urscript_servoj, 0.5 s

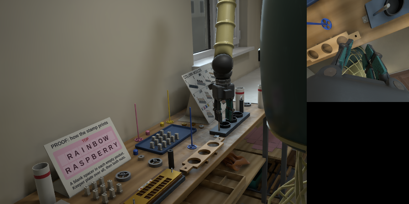R joints 135 44 -12 141 50 27 -37, 374 -400 133, 0 -1 -100, -79 -61 1, 37. Torso joints 801. Camera 140 784 558, 42 -87 -27, -91 -41 -8
servoj([2.3617, 0.7749, -0.2077, 2.4558, 0.8746, 0.4782, -0.6392])
rq_move(171)
set_torso([0.801])

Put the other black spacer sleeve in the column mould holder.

servoj([2.1434, 0.7201, 0.1967, 2.4342, 1.0262, 0.6502, -0.3378])
rq_move(159)
set_torso([0.800])
